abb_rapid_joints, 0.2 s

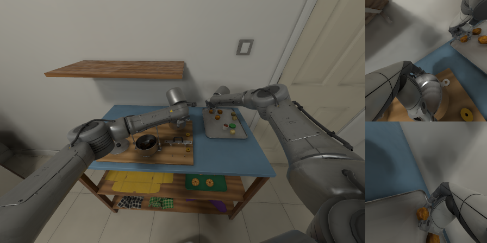R joints 81 49 -108 54 86 -27 17, 875 -436 23, 7 -26 -96, 97 25 1, 18, tips 14 24 134, 17 70 135, 7 47 72, -11 44 64. L joints 79 12 -69 76 42 -77 72, 734 -145 96, 1 0 -100, -99 15 -1, 104, tips 8 13 131, 25 -114 134, 7 -111 135, -11 -108 131. Torso joints 642. Base. Head -14 38. Camera 142 -24 553, 76 -19 -62, -24 -97 0
T_ROB_R: MoveAbsJ [81.4,48.7,-107.6,54.0,85.8,-26.7,16.8], vmax, fine, tool0;
T_ROB_R: g_MoveTo 18.0;
T_ROB_R: Set_thumb [14.3,24.1,133.5];
T_ROB_R: Set_index [16.8,69.5,135.0];
T_ROB_R: Set_middle [7.4,47.1,72.4];
T_ROB_R: Set_ring [-10.6,44.5,64.0];
T_ROB_L: MoveAbsJ [78.8,12.1,-69.5,75.7,41.7,-77.3,71.9], vmax, fine, tool0;
T_ROB_L: g_MoveTo 103.7;
T_ROB_L: Set_thumb [8.4,13.0,131.4];
T_ROB_L: Set_index [25.4,-114.3,134.2];
T_ROB_L: Set_middle [6.7,-110.8,135.0];
T_ROB_L: Set_ring [-11.4,-108.5,131.1];
Set_torso [641.8];
Set_base [0.0,0.0,0.0];
Set_head [-13.8,37.9];

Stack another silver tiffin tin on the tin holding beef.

T_ROB_R: MoveAbsJ [81.5,48.8,-107.6,54.2,85.6,-26.7,17.0], vmax, fine, tool0;
T_ROB_R: g_MoveTo 3.4;
T_ROB_R: Set_thumb [14.1,29.2,132.9];
T_ROB_R: Set_index [17.4,65.1,133.7];
T_ROB_R: Set_middle [7.3,47.1,72.3];
T_ROB_R: Set_ring [-10.5,44.5,63.9];
T_ROB_L: MoveAbsJ [78.9,20.2,-67.4,87.1,44.6,-81.8,72.3], vmax, fine, tool0;
T_ROB_L: g_MoveTo 94.7;
T_ROB_L: Set_thumb [6.4,-9.4,133.2];
T_ROB_L: Set_index [23.4,-91.1,139.3];
T_ROB_L: Set_middle [6.6,-93.1,135.2];
T_ROB_L: Set_ring [-11.0,-98.7,132.3];
